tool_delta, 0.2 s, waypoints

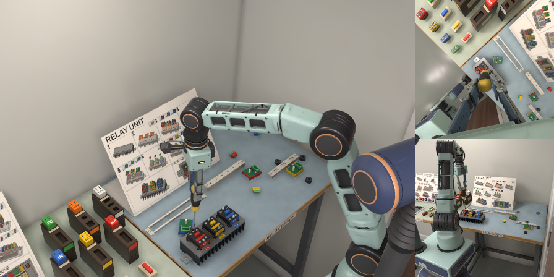R 5 1112 1056, 2 100 0, -31 1 95, 31. Base. Camera 1382, 2 65 76, 100 -4 0

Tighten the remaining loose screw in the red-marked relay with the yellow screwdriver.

R502498503501501554491 B500500500
